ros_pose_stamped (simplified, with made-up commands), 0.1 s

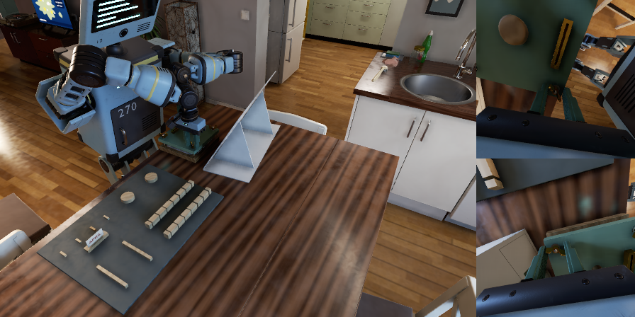R 429 -29 78, -1 0 -100, -100 -8 1, 32. L 269 102 78, -1 0 -100, -99 -16 1, 27. Base. Camera 1129 -713 780, -45 64 -63, 82 57 0
right_pose: {position: {x: 0.4292, y: -0.0291, z: 0.0778}, orientation: {x: 0.735, y: -0.678, z: -0.003, w: 0.002}}
right_gripper: {position: 0.0318}
left_pose: {position: {x: 0.2688, y: 0.1017, z: 0.0775}, orientation: {x: 0.761, y: -0.648, z: -0.002, w: 0.003}}
left_gripper: {position: 0.0275}
base: {forward: 0.0000, left: 0.0000, turn_left: 0.000}

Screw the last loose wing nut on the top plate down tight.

right_pose: {position: {x: 0.4293, y: -0.0291, z: 0.0778}, orientation: {x: 0.735, y: -0.678, z: -0.003, w: 0.002}}
right_gripper: {position: 0.0468}
left_pose: {position: {x: 0.2685, y: 0.1015, z: 0.0776}, orientation: {x: 0.762, y: -0.648, z: -0.002, w: 0.003}}
left_gripper: {position: 0.0355}
base: {forward: 0.0001, left: 0.0000, turn_left: 0.000}
